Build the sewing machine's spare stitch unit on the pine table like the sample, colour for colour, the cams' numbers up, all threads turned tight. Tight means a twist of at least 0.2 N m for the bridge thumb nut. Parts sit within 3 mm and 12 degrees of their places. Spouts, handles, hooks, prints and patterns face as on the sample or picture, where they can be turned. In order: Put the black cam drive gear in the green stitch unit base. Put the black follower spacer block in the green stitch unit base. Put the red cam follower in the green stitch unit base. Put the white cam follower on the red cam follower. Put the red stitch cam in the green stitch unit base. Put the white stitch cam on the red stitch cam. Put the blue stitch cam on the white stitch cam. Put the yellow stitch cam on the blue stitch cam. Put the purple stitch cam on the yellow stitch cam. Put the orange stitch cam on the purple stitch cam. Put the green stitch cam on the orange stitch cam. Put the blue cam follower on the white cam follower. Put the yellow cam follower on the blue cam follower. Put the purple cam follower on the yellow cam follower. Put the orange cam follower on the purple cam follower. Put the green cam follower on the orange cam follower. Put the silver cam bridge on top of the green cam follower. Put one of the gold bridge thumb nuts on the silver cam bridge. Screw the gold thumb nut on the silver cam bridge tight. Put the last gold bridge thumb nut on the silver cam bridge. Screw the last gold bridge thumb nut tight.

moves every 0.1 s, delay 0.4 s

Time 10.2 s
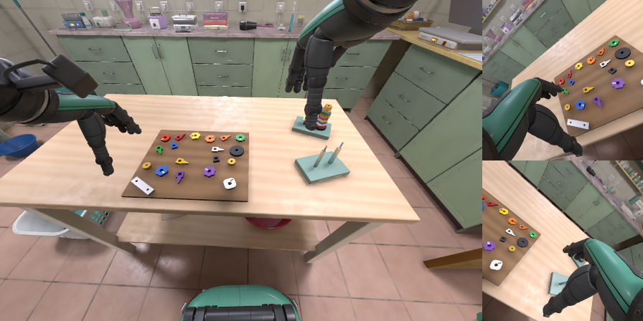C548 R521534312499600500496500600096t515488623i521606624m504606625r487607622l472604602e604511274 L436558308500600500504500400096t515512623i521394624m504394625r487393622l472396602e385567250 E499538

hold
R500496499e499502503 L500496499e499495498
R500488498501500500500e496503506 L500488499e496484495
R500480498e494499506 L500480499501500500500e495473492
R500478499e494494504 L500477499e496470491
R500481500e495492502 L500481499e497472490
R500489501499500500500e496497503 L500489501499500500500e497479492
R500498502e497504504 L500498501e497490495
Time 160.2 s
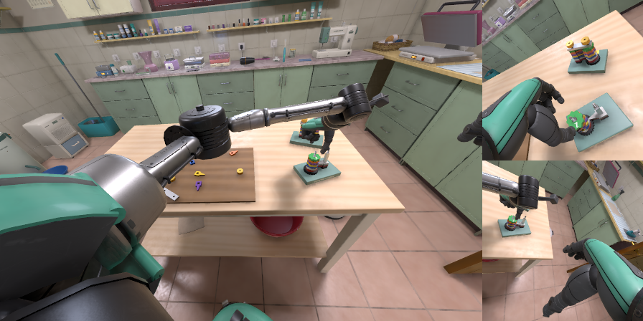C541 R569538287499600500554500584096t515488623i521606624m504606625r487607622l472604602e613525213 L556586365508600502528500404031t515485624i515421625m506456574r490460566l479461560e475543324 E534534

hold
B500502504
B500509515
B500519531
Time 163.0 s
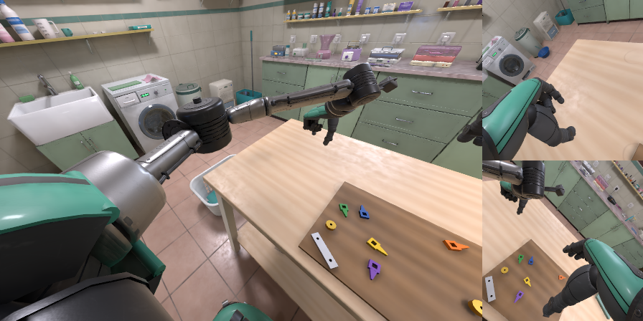C541 R569538287499600500554500584096t515488623i521606624m504606625r487607622l472604602e614525209 L556579365508600502528499404031t515485624i515421625m506456574r490460566l479461560e478540322 E534534

hold
hold
hold
hold
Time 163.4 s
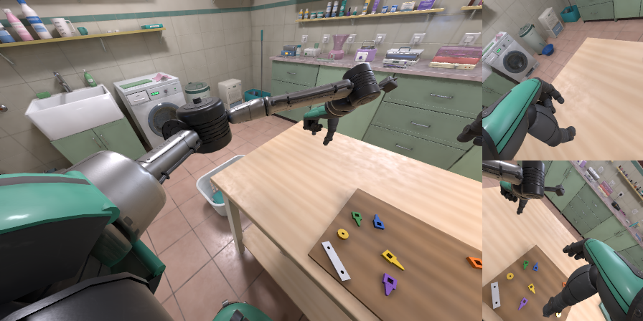C541 R569538287499600500554500584096t515488623i521606624m504606625r487607622l472604602e613525214 L556578365508600502528500404031t515485624i515421625m506456574r490460566l479461560e475540324 E534534

hold
hold
hold
E498500
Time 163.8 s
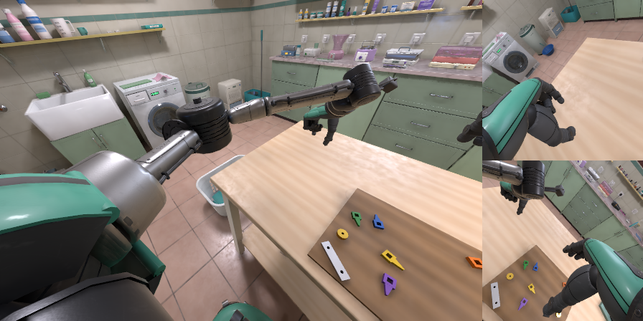C541 R569538287499600500554500584096t515488623i521606624m504606625r487607622l472604602e614525213 L556579365508600502528499404031t515485624i515421625m506456574r490460566l479461560e476540323 E534534

E485500
E462500
E432501
E402501
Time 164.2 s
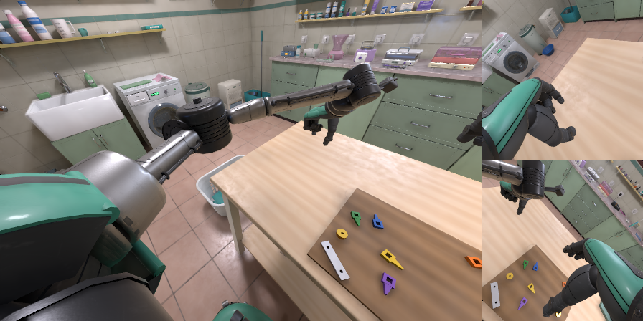C541 R569538287499600500554500584096t515488623i521606624m504606625r487607622l472604602e613525213 L556578365508600502528500404031t515485624i515421625m506456574r490460566l479461560e475540324 E534534

E375502
E354502
E340502
E335502
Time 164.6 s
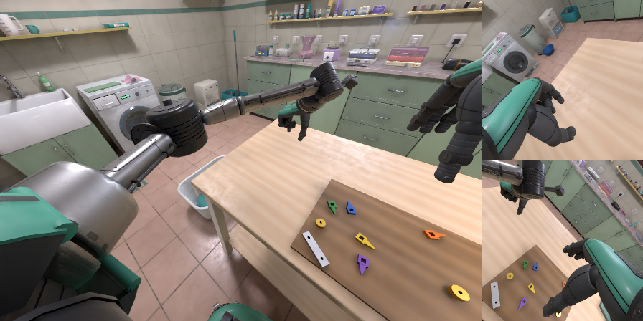C542 R557537299499600500538500592096t515488623i521606624m504606625r487607622l472604602e614524234 L531578373508600503545500411031t515485624i515421625m506456574r490460566l479461560e459540318 E524535

E337502
E348502
E366502
E391502
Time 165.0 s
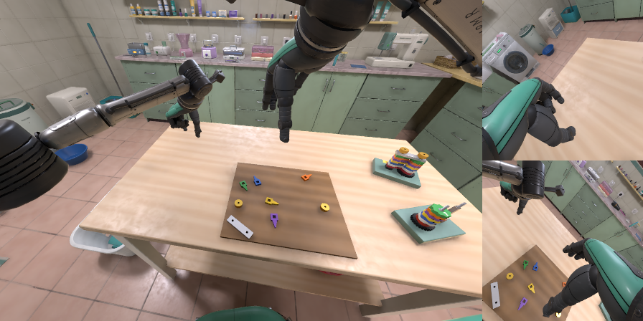C543 R505537319499600500478500598096t515488623i521606624m504606625r487607622l472604602e589524299 L440578365504600507588500453031t515485624i515421625m506456574r490460566l479461560e413539279 E488535

E421501
E453501
hold
hold
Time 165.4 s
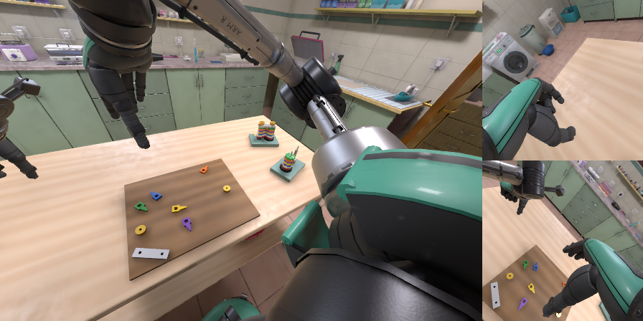C540 R448538305500600499424500565096t515488623i521606624m504606625r487607622l472604602e528525339 L369579303499600508599500515031t515485624i515421625m506456574r490460566l479461560e399540218 E452535

hold
hold
hold
hold
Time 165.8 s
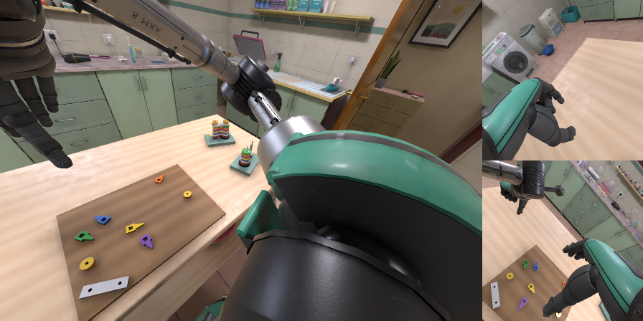C539 R433539293500600499412500548096t515488623i521606624m504606625r487607622l472604602e503526343 L356579274497600508594500535031t515485624i515421625m506456574r490460566l479461560e403541197 E439536

hold
Ri499500500m500493500r500499500
Ri497500500m500467494r500480501l501492504
Ri495500500m501445473r501448487l503463506
Ri495500500m502449457r502438457l507439486
Rm502472461r502459447l506447460
Rr502486461l505474456
Rm500498492r501498487
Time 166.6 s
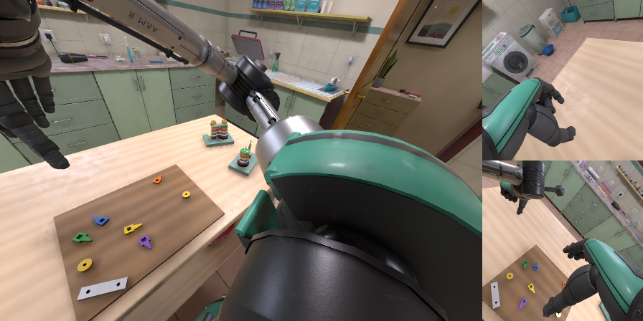C539 R433539292500600499412500547096t515488623i520606624m504594625r487601622l472603603e503526343 L356579273497600508593500536031t515485624i515421625m506456574r490460566l479461560e404541196 E439536

Rm500500495r500500498
Rm500500496r500500498
Rr500500498l500500498 L500499492501504500500
Rr500500498 L499498478502510501500
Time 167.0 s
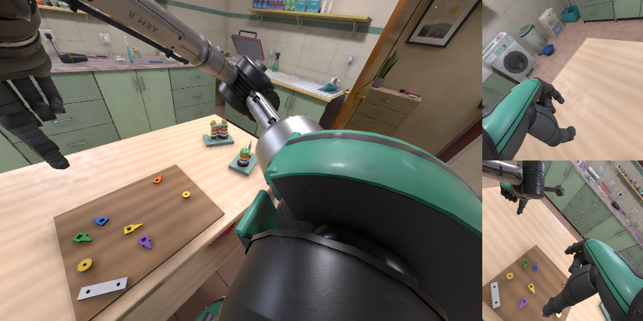C539 R433539292500600499412500547072t515488623i515605624m506544580r490540571l479538572e503526343 L356579273497600508593500536031t515485624i515421625m506456574r490460566l479461560e404541196 E439536

Rr500500498l500500498 L498496461503516501500
Rl500500498 L498494447505522500500
L498494438506527500500e506502410
L497494435506529500500e518499409
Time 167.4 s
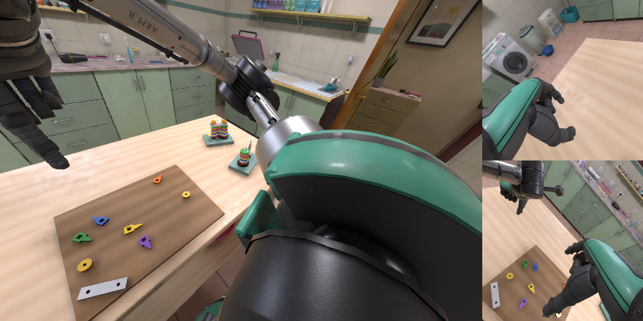C539 R433539292500600499412500547072t515488623i515605624m506543575r490540568l479539563e503526342 L356579272497600508594500534031t515485624i515421625m506456574r490460566l479461560e403541194 E439536

L497494436506529499500
L497493438506528498500
L497495444505525498500
L497495454504521498500
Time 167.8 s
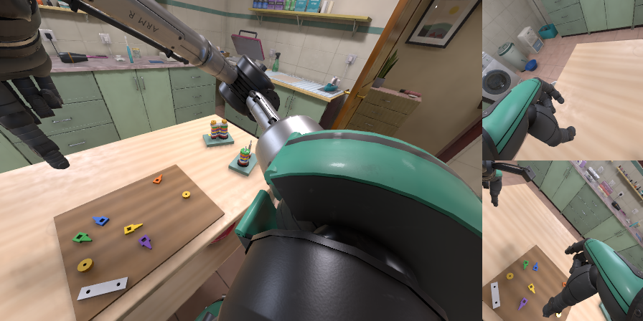C539 R433539292500600499412500547072t515488623i515605624m506543575r490540566l479539560e503526343 L355577252499599515600500504031t515485624i515421625m506456574r490460566l479461560e403543163 E439536

L497496470503514498500
L498498487
hold
hold
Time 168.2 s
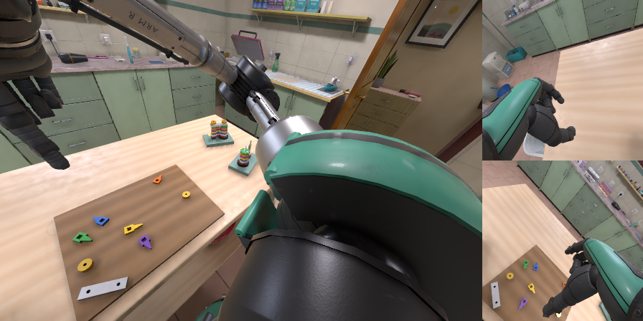C539 R433539292500600499412500547072t515488623i515605624m506543575r490540566l479539560e503526343 L355575226508597521593501464031t515485624i515421625m506456574r490460566l479461560e416542134 E439536

hold
hold
R500500499499500500500
R500502496497500500500
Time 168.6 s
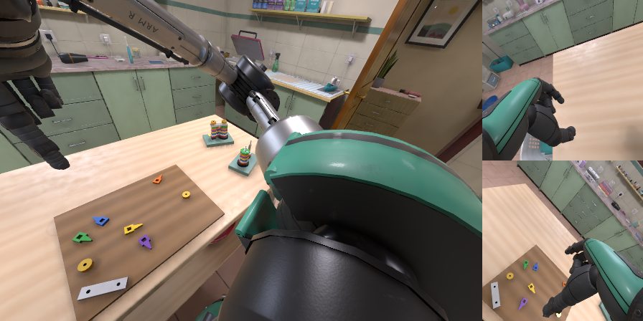C539 R433539292500600499412500547072t515488623i515605624m506543575r490540566l479539560e503526343 L354574218512597523588500453031t515485624i515421625m506456574r490460566l479461560e420541128 E439536

R499505492494500499500
R498508487490500498500e500503501
R498510481485501497500e502503502
R499511476480502497500e502504501
R500511471476503495500e502504501
